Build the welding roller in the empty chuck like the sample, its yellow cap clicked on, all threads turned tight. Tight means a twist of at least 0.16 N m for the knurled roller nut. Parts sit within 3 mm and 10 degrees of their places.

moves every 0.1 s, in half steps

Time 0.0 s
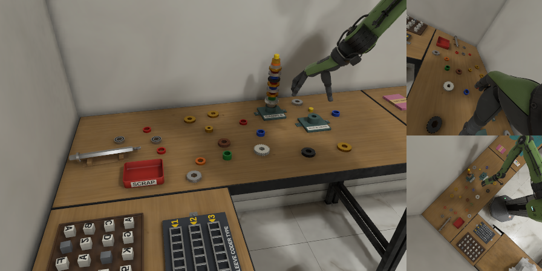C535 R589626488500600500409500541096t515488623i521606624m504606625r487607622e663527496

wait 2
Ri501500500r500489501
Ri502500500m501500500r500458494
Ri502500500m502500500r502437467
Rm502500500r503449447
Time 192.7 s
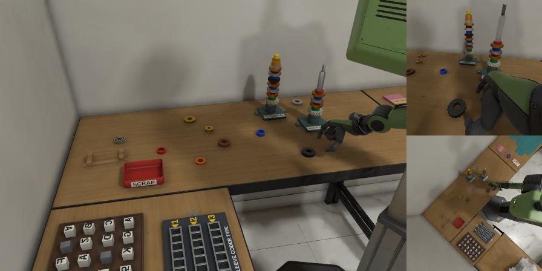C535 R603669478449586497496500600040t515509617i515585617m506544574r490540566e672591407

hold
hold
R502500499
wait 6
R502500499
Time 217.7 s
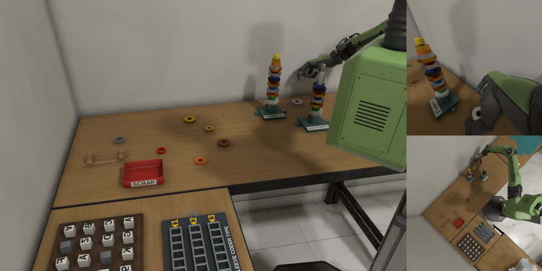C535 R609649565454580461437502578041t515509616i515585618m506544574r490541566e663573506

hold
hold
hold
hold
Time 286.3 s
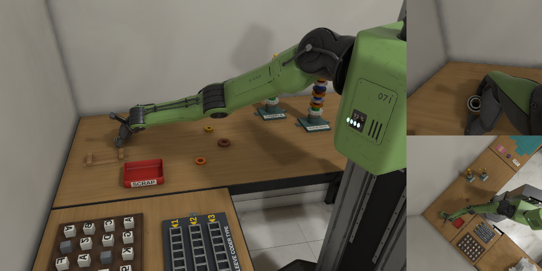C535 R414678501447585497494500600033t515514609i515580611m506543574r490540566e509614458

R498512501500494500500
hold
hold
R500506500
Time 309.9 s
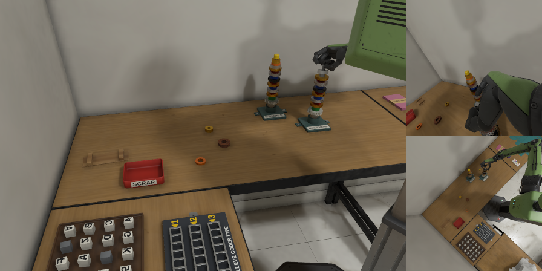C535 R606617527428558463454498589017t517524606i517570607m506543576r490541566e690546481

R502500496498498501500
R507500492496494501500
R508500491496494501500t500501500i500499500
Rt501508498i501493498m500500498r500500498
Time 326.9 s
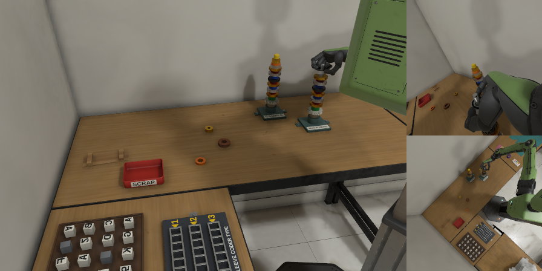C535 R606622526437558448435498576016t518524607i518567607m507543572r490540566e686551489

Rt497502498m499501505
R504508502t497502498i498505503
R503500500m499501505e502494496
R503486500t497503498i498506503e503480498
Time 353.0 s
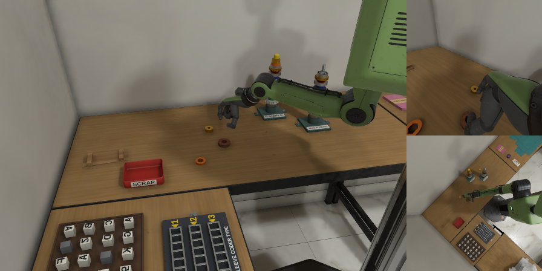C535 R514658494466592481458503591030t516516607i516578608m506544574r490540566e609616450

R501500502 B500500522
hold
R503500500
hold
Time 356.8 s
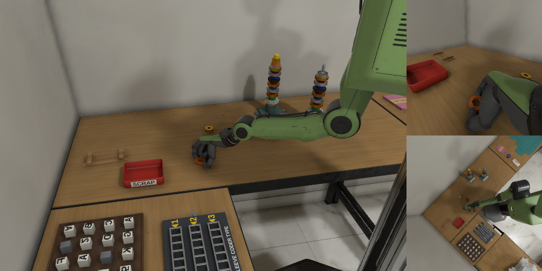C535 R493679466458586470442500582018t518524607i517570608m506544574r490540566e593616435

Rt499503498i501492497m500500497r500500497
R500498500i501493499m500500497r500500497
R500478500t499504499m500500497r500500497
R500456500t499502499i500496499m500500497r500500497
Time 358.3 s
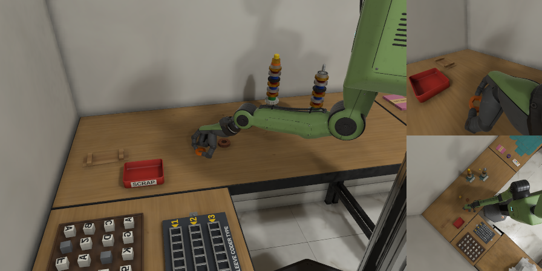C535 R493669466458586470442500581018t517523606i517569608m506544565r490541558e595617433

hold
R502500499
hold
B500500497
B500500487
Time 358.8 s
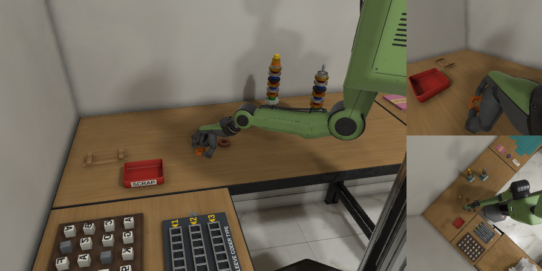C535 R493669466458586470442500582018t517523606i517569608m506544565r490541558e596617433

B500500472
R501500502 B500500456
B500500444
R501500502 B500500435
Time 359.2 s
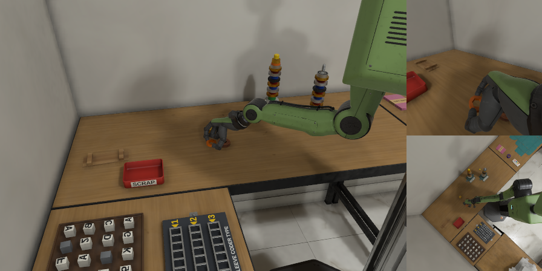C535 R503669478455586475452500588018t517523606i517569608m506544565r490541558e601617433

B500500429
B500500426
B500500426
B500500429
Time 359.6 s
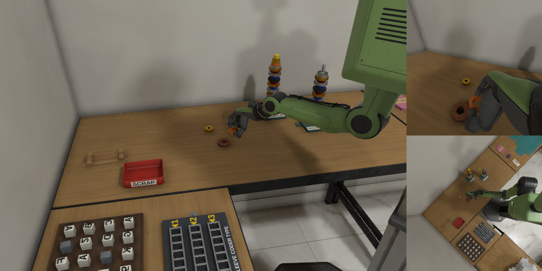C535 R527669500450586487474500597018t517523606i517569608m506544565r490541558e610617433

B500500435
B500500445
B500500457
Rt501501500i500495498r500501500 B500500471
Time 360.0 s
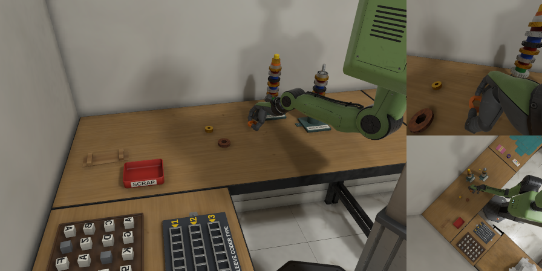C535 R544669510449586494489500599018t517523606i517569608m506544565r490541558e617617431

B500500486
R497500500
hold
hold
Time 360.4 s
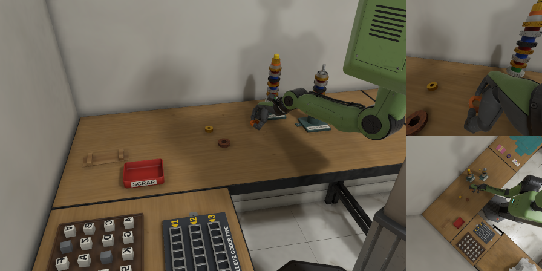C535 R546669511448586495491500600018t518523607i517568608m506544565r490542558e618617431

hold
hold
R520476510499504498500
R540450520499508498500
R558430524500512500500
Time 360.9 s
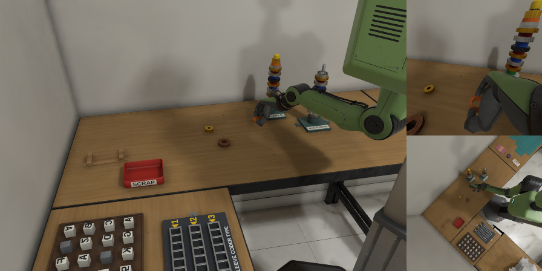C535 R550664513449586496493501600018t518523607i517568608m506544565r490542558e621617432

R565424523500514500500
R565420523499514498500t499502499
R560416523499516498500t499503499i501495498m500501499r500500499
R555414523498514494500t499504498i501494497r500501499
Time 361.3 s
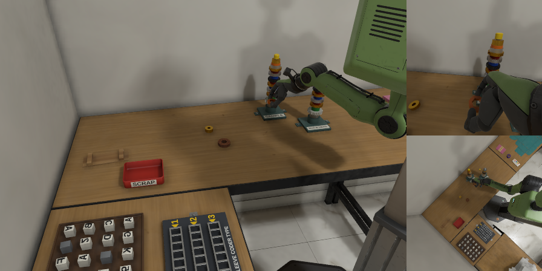C535 R563647518449586501504501600018t518523607i517568608m506544565r490542558e631617434

R552412523497514492500t500505498i501493497m500501498r500501498
R551408524496516491500i501492497
R551408524497518490500t500506498
R552410526498520491500
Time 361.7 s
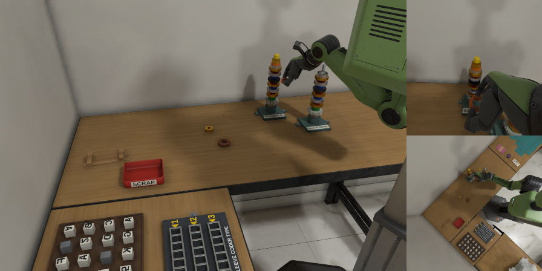C535 R573630522454589504515503599019t518523607i517568608m506545563r490543556e638615445

R555414526501524494500
R564420525505528496500
R571426521507530500500
R578440514508532501500
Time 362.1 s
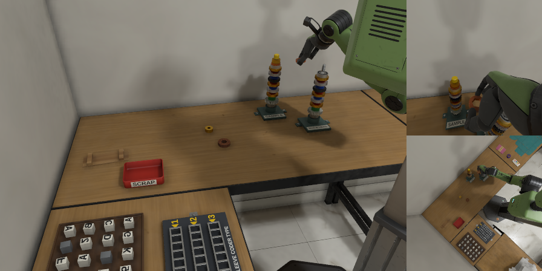C535 R588610528459590516536500593019t518523607i517569608m506545563r490543556e646610458

R581456504508534501500
R573482497505532504500
R559504495503526508500
R542520496502520506500t499504499
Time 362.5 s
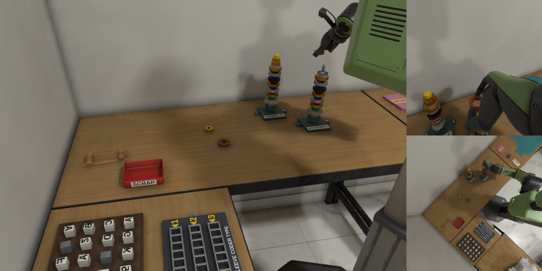C535 R603605529461587529556497583019t518523607i517569608m506545563r490543556e663603461

R529524495500512507500t499502499i501495498
R518528497501506504500t499501499
R513530498500502503500m500500501r500500501
R506530498498498501500
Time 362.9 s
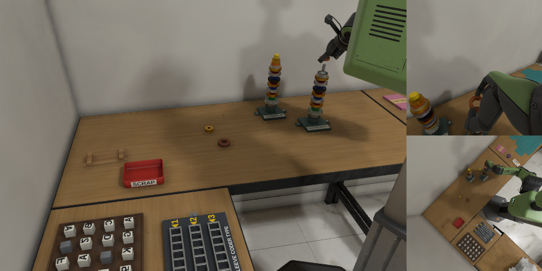C535 R608611528460586532561499580019t518523607i517569608m506545563r490543556e671600458

R502530499498496501500m500499502r500499502
R500530500500494500500
R500530500500492500500
R499530498500492500500
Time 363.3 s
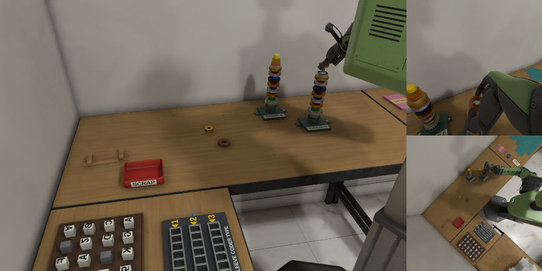C535 R608618528458586529557500582018t517523607i517568608m506544565r490542558e674600454

R499530498500492500500
R500526500500494500500
R502524499500494500500
hold
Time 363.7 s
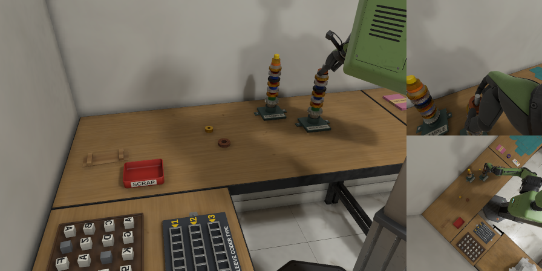C535 R608623528457586527553500585018t517523607i517568608m506544565r490542558e675599451

hold
R500504500t500502499
Rt500503499i501494498m500501499r500501499
Rt500504499m500501498r500501498
Ri501493498
Rt500503502i499496504
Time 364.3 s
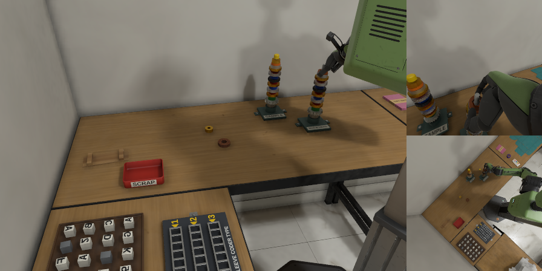C535 R608624528456586527552500585019t518523607i518568607m506545563r490543556e676599451

Rt501497511i497508515m500499503r500499501
Rt497482517i497526518m500500506r500498504
Rt497470514i497535513m500500506r500497507
Rt499471506i499531506m500500506r500498507
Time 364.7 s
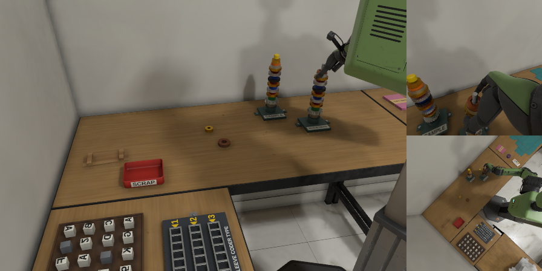C535 R609623527457586527552499585036t517512621i515583624m506544567r490541559e676599451

Rt500483500m500499505r500500506
Rt500494499i501505499m500499504
Rt499497499m500500503r500500502
Rm500500503
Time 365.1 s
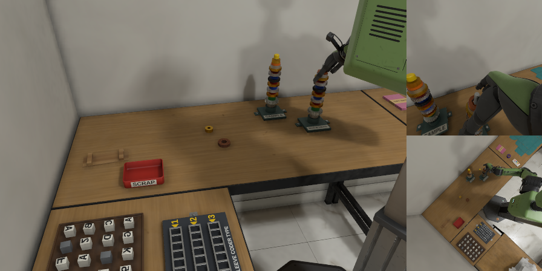C535 R608624528456586527552500585069t516489623i515604624m506544573r490541566e676599451

R509498496501502502500
R529492485501506502500
R547498469499506496500
R557514457493506490500
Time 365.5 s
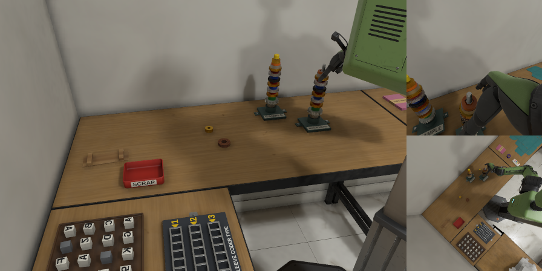C535 R612623526457586528555500584071t516487623i515604624m506544575r490540566e684593451

R550540450486504485500t500508501i500492501m500500499
R532566443480500483500t500512501i500488501
R511578434477490490500t500513501i500489500
R488574424482480499500t500513500i500494499
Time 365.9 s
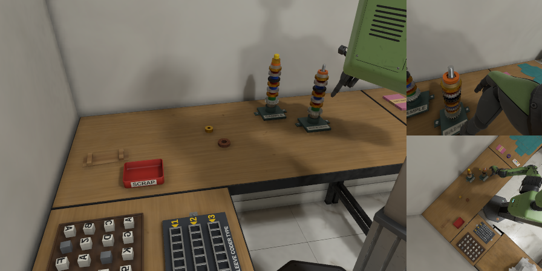C535 R622633514466592518555504583056t516497624i515593627m506544574r490540566e688591443

R467564420486472508500t499513500i499492499
R447552420491468512500t499513500i499489500
R429542433494468509500t500511500i500489500
R419536453499468506500t500504500i500495500
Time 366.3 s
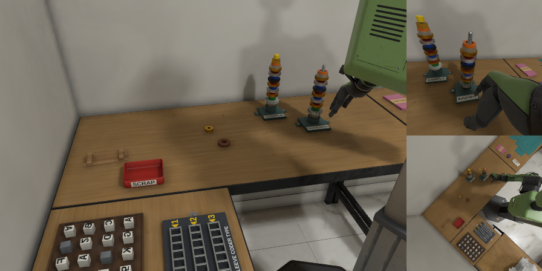C535 R613646498459591502536514592035t515512624i515582626m506544574r490540566e681599426

R411532482505468504500t500502500i500496500
R406532511512468503500t500499500i500498500
R404532535514470502500t501504499i501493499m500500499r500500499
R405530550514476502500t500501500i500497500m501500500
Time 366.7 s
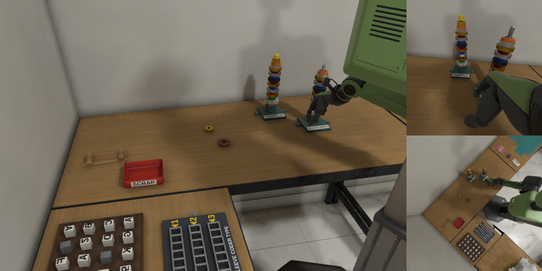C535 R592654497457590497511509599029t515516624i515576625m506544574r490540566e660610419

R406528558513480500500t500501500i500501500m500500501
R407528560509482498500m500500501
R406526558505484496500r500500501
R402522556502484496500
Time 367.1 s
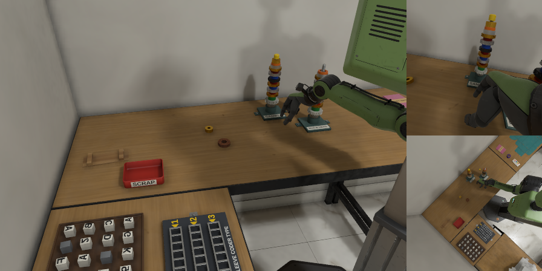C535 R572660510458591497498502600028t515517624i515577625m506543575r490540566e638617427

R400518553500484497500
R400514550500484497500
R400512550500484497500
R399510552500484497500
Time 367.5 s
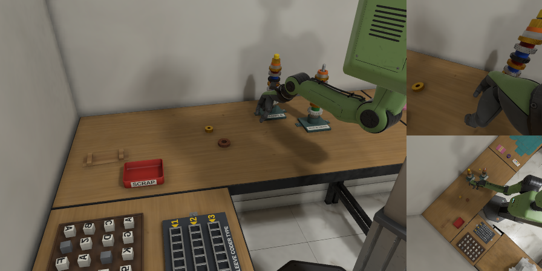C535 R550664521461592492485502599028t515517624i515577625m506543575r490540566e618616441

R405508547503484498500
R414504542503484498500
R433502533503488498500
R450498523504490499500
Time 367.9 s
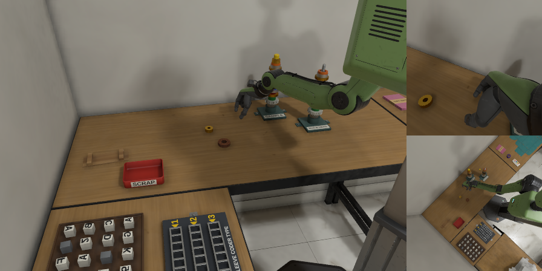C535 R532665530464593490475501597028t515517624i515577625m506543575r490540566e602609454

R471500515
hold
R498500501500500500500
hold
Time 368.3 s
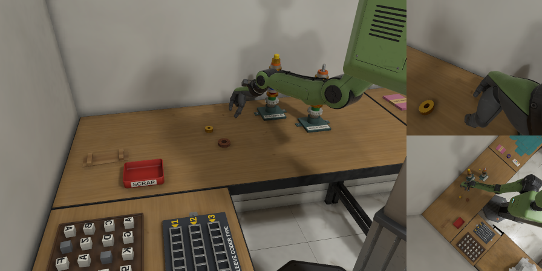C535 R528665532465593490472500596028t515517624i515577625m506543575r490540566e599607457

hold
hold
hold
R503500500
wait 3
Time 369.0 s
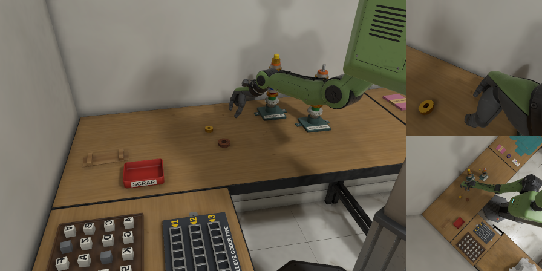C535 R529665532465593490472500596028t515517624i515577625m506543575r490540566e599607457

B500500505
B500500518
B500500533
R496500498 B500500540
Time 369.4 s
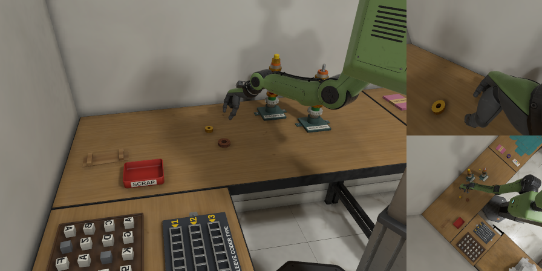C535 R520665527465593488466500594028t515517624i515577625m506543575r490540566e596607457

B500500531
R500500500
R504500502
hold
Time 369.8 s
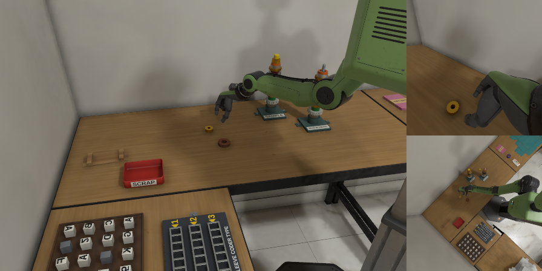C535 R514665523466593486462500593028t515517624i515577625m506543575r490540566e592607457

hold
hold
hold
hold
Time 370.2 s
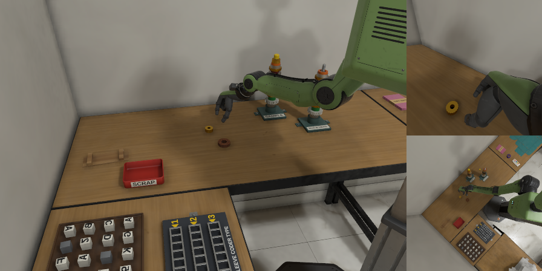C535 R514665523466593487463500593028t515517624i515577625m506543575r490540566e593607457

R479506488500496500500
R456512478498490501500
R448518474498490501500
R458526477500492500500
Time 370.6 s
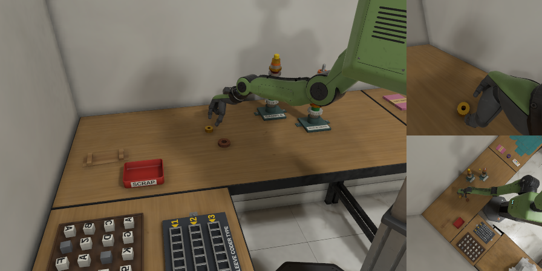C535 R506668519466593484457500590028t515517624i515577625m506543575r490540566e587605458

R472528483500494500500
R484524492
R493522498
R496518498
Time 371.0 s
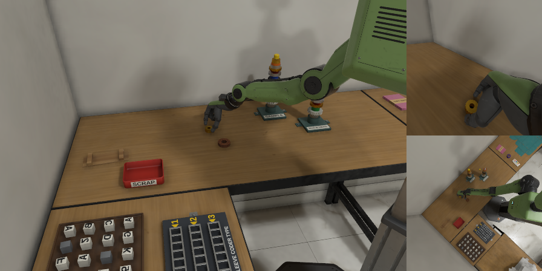C535 R503673517467593483455500589028t515517624i515577625m506543575r490540566e583601460

R499514498
R500508500
hold
hold
Rt500504500i500496500
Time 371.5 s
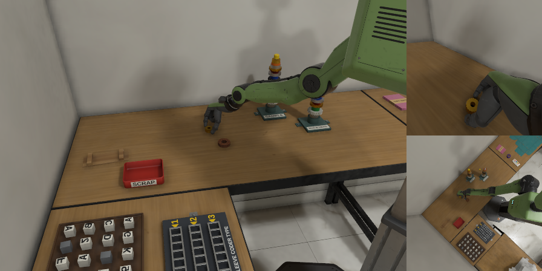C535 R503675517466593483455500590028t515517624i515577625m506543575r490540566e582600461

R500502500t500512500i500488500
Rt500512500i500488500
R500500500t500511500i500492500
Rt500502499i501496499
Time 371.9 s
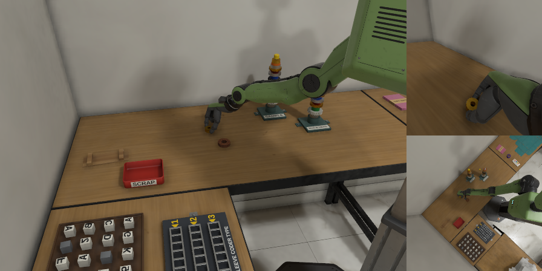C535 R503675517466593483455500590016t515525625i515569626m506543575r490540566e582600461

Rt501510497i502487496m500500497r500500497
Rt501518494i503478493
Rt502522493i503478492m500500497r500500497
Rt502520494i503481494m500500497r500500497
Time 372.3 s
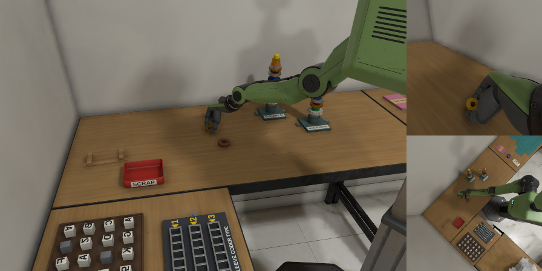C535 R503675517467593483455500590015t515525624i515567625m506544572r490540564e582600461

Rt501512497i502488497m500500497r500500497
Rt500510498i501490498m500500497r500500497
Rm500500497r500500497
Rm500500497
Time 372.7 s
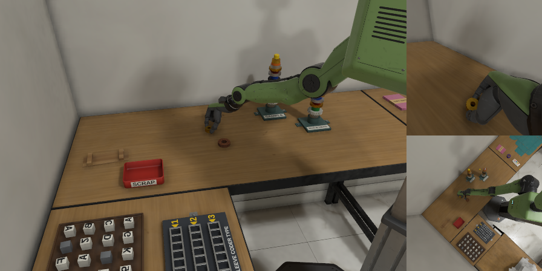C535 R503675517467593483455500590016t515525624i515567625m507544569r490540560e582600461

Rm500500497r500501497
hold
R500494500m500500497
R500482500m500501498r500501499e500482500
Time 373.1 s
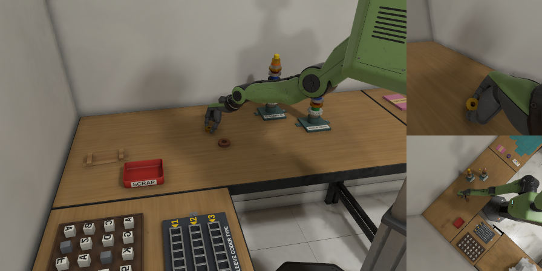C535 R503675517466593483455500590016t515525624i515567625m507544565r490541557e582600461

R499466498e500464500
R500452500e500458497
R502448499t501512497i502488497m500501499r500501499e505462494
R500454500t501514497i503486496e502460496
